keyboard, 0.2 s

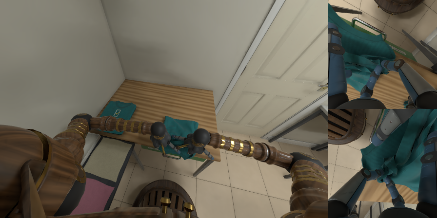R 194 768 303, 4 98 21, 51 -20 84, 3, tips 0 -8 178, 143 0 160, 1 14 180, -146 0 158. L -18 770 343, 4 98 20, -51 19 -84, 0, tips 0 9 178, 142 0 161, 0 -11 178, -146 0 158. Base. Head 11 49. Camera 1595, 0 76 65, 100 0 0

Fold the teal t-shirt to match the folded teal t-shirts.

R> s1 k2 j1 z12 thumb 0 -21 6 middle -1 15 3 L> a1 k1 z15 thumb 0 21 5 index 1 0 -1 middle 0 -19 5
